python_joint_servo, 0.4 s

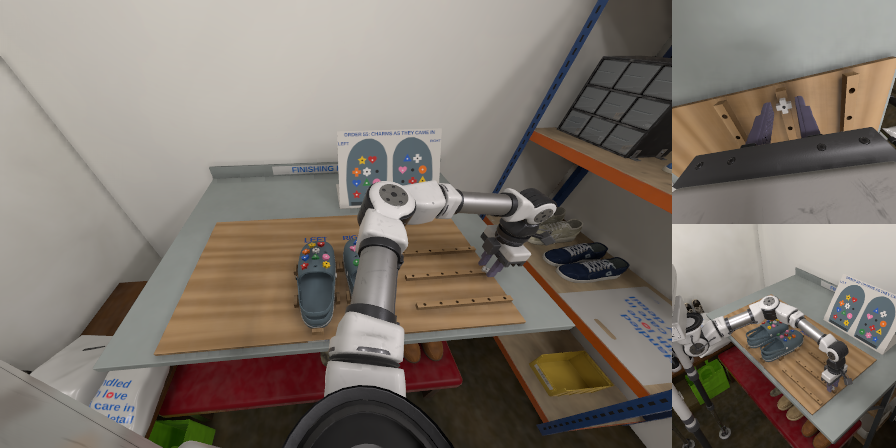R joints -12 100 101 79 78 82 2, 775 -270 41, 0 0 -100, -92 -39 0, 31. Torso joints 652. Base. Camera 250 26 571, 71 23 -66, 31 -95 0
arm.servo_j([-0.211, 1.749, 1.757, 1.386, 1.359, 1.424, 0.029])
arm.gripper.move(0.031)
torso.move(0.652)
base.move(0.000, 0.000, 0.000)

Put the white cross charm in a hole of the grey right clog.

arm.servo_j([-0.211, 1.751, 1.756, 1.386, 1.358, 1.425, 0.029])
arm.gripper.move(0.000)
